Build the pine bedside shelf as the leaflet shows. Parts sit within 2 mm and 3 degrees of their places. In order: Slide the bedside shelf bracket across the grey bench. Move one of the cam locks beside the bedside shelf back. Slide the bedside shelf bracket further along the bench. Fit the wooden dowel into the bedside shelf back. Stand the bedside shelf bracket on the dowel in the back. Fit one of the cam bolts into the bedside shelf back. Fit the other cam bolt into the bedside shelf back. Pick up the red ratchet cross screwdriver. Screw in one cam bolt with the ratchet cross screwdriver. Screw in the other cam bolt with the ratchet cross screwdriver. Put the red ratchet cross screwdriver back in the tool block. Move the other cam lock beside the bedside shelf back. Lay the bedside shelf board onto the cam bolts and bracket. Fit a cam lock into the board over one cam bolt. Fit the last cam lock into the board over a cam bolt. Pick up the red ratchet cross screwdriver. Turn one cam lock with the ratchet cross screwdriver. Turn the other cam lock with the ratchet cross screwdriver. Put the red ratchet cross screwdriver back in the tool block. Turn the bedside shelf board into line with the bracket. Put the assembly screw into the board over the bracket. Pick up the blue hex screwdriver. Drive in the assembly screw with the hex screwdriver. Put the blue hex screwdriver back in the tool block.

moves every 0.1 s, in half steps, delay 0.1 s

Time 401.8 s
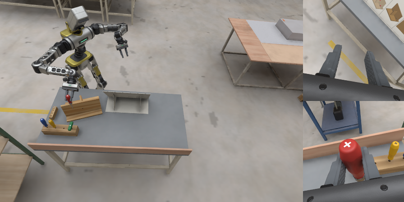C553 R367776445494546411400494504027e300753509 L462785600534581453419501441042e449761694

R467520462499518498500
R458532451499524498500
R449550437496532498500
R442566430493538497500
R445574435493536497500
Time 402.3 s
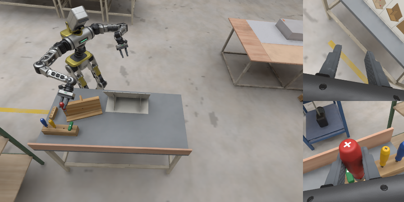C553 R357784432476545414403496525027e304754508 L462785600534581453419501441042e449761694

R456572445493530497500
R470558460496524498500
R480542472496516498500
R490522487
hold
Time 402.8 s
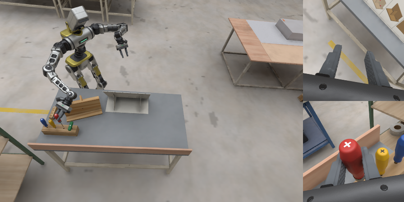C553 R347801418455542421413500549027e318761507 L462785600534581453419501441042e449761694

R500500500500500500500
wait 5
R500498500
hold
hold
hold
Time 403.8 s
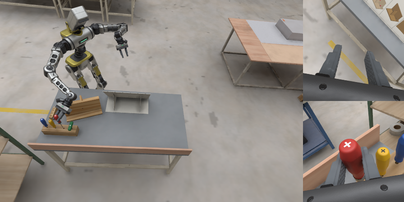C553 R346802417455542421413500549027e318762507 L462785600534581453419501441042e449761694

R500500500500502500500
R501504502
R501510502
R501510502
R501508502501502502500
R503508501
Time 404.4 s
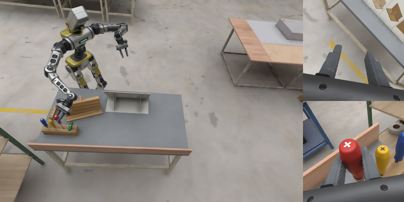C553 R346803418454542421414500550027e319762507 L462785600534581453419501441042e449761694

R500510500500500500500
R497510499
R498510501
R500510500
R502508499
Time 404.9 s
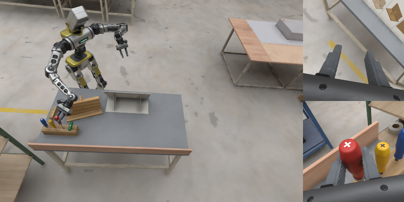C553 R346806418454542422414500551027e320763508 L462785600534581453419501441042e449761694

R500508500
R500510500
R500510500
R500508500
hold
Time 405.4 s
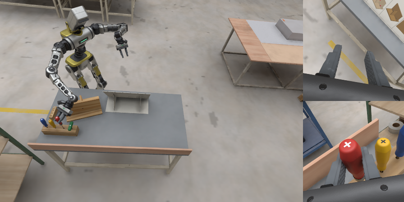C553 R346809418454542422414500551027e321765508 L462785600534581453419501441042e449761694

hold
hold
R500512500
R500526500
R500536500e517508501
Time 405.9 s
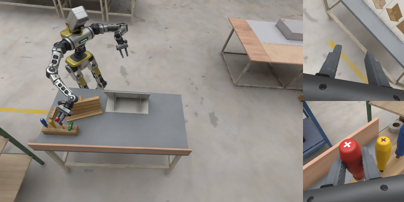C553 R346810418454542422414500551027e321765508 L462785600534581453419501441042e449761694

R500540500e518510503
R500536500e514518503
R500532500
R500516500
R500504500500500500526
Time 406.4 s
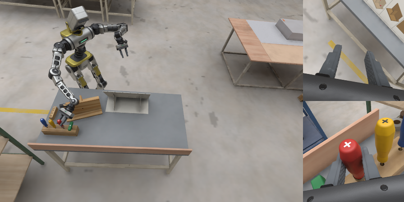C553 R346820418454542422414500551027e325769508 L462785600534582453419501441042e449762694

hold
hold
hold
hold
hold
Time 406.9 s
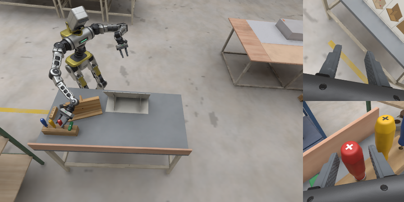C553 R346820418454542422414500551053e325770509 L462785600534581453419501441042e449761694

R511490517
R522480536
R531470554
R535466561
R539458558500496500500
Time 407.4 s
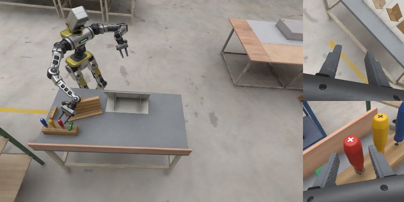C553 R350817425454542422414500550053e322767508 L462785600534581453419501441042e449761694

R537452552501490502497
R543456551504476500500
R549462549507464500500e458472500 Le501500502
R542470542506466501500
R536480534503472501500
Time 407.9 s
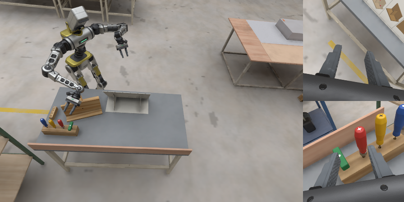C553 R362805439468544416406499535050e314760507 L462785600534581453419501441042e449761694

R533482531503474501500
R536478534504474500496
R534478533504474500500
R531482530503476501495
R531480530504476502500
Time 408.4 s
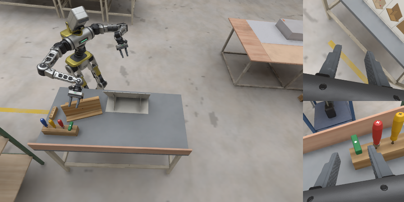C553 R371799449490547412401498510050e307757508 L462785600534581453419501441042e449761694

R536478534506472501500
R533480534504474500500
R531482530504478500500
R533480534504476500500
R536478539504472500500
